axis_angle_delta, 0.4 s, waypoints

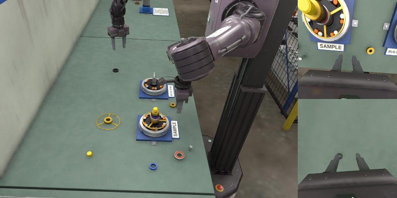R 567 -263 121, -1 0 -100, -85 -53 0, 52. L 244 185 69, -1 0 -100, 3 -100 0, 28. Base. Camera 377 1003 762, 0 -78 -62, -100 -4 5

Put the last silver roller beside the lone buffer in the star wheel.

right position: -0.1 0.1 0.0
left position: -3.8 16.0 -1.5; rotation: 0.40 -0.91 -0.03 0.3
base: 0.0 0.0 0.0
